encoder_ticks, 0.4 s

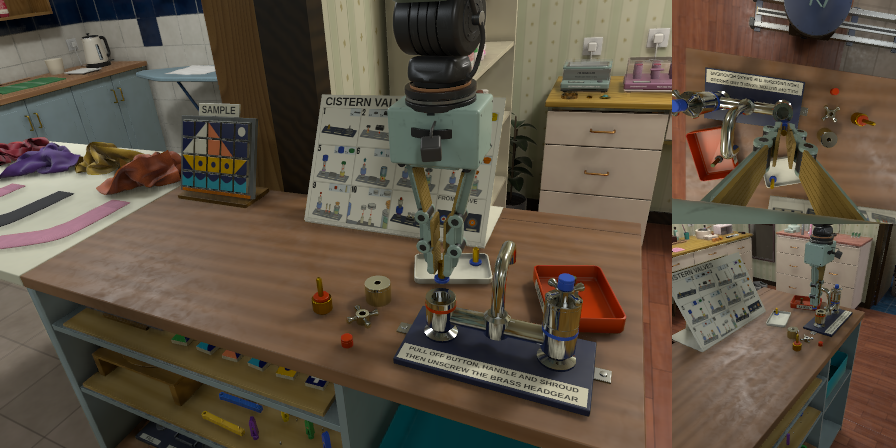R joints 11 41 107 1 31 -11, 773 -138 992, 2 0 -100, 0 100 0, 10. Torso joints 220. Camera 141 -331 1399, 77 45 -46, 46 -88 -10
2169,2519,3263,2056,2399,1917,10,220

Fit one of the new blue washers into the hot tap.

2178,2507,3294,2050,2392,1914,0,220
